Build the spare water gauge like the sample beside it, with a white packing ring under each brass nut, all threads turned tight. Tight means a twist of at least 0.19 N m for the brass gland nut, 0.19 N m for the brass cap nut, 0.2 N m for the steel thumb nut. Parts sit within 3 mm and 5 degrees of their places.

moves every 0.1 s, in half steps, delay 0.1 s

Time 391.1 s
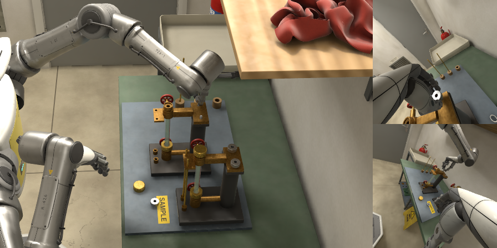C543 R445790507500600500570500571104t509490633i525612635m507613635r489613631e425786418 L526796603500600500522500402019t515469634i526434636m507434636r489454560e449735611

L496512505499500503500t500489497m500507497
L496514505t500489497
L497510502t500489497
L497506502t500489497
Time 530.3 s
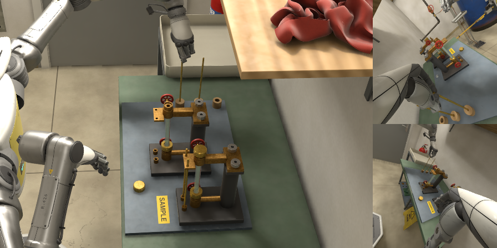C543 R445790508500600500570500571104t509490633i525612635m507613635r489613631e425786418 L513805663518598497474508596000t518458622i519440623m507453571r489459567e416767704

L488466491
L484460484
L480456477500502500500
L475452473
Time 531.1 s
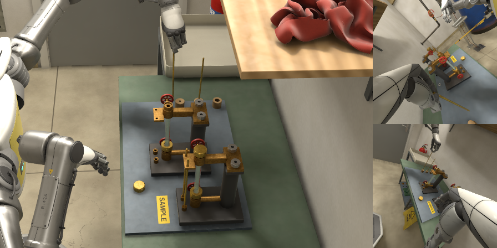C543 R445790508500600500570500571104t509490633i525612635m507613635r489613631e425786418 L504787652518598497475508597000t518458622i519440623m507453571r489459567e412760703

L459452445500502500500
L458454443500504500500
L462454441
L465452439
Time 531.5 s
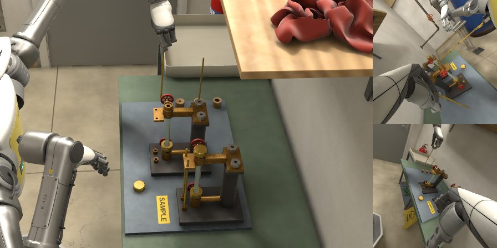C543 R445790508500600500570500571104t509490633i525612635m507613635r489613631e425786418 L496777640518598496477508597000t518458622i519440623m507453571r489459567e409755702

L471450438500502500500
L476448438500504500500
L482448437e521468472
L487448438498502501500e523466468
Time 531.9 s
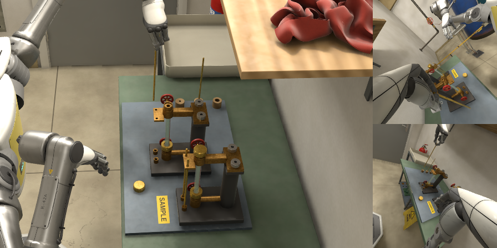C543 R445790508500600500570500571104t509490633i525612635m507613635r489613631e425786418 L491766626518598496479507597000t518458622i519440623m507453571r489459567e411750698

L494448437498502501500e530472464
L497452439e533474461
L501456442500504500500e532474459
L505460444
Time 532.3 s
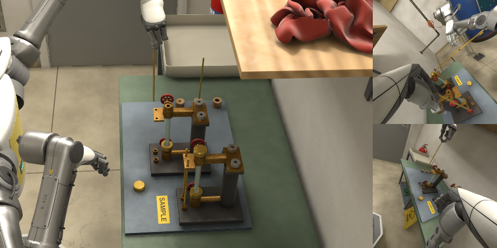C543 R445790508500600500570500571104t509490633i525612635m507613635r489613631e425786418 L490755611517598496481507598000t518458622i519440623m507453571r489459567e419741688

L505466449499502498500
L505474456
L503482466
L501490474
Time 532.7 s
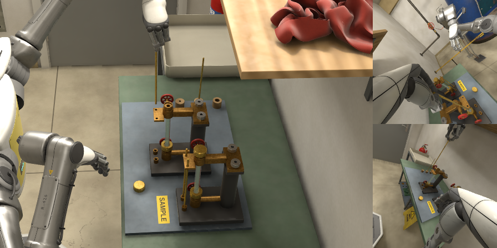C543 R445790507500600500570500571104t509490633i525612635m507613635r489613631e425786418 L492749600517598496482508598000t518458622i519440623m507453571r489459567e424738681

L500496484500502500500
L500500488
hold
L499500498499500498500
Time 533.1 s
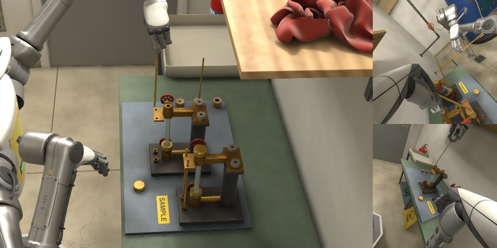C543 R445790508500600500570500571104t509490633i525612635m507613635r489613631e425786418 L493749597517598496483507598000t518458622i519440623m507453571r489459567e426737679

L497500499
hold
L497500502
hold
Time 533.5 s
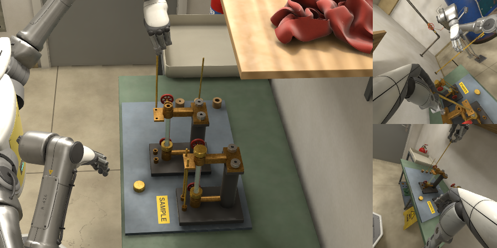C543 R445790508500600500570500571104t509490633i525612635m507613635r489613631e425786418 L493749597518598495483508598000t518458622i519440623m507453571r489459567e426737679

hold
hold
hold
hold
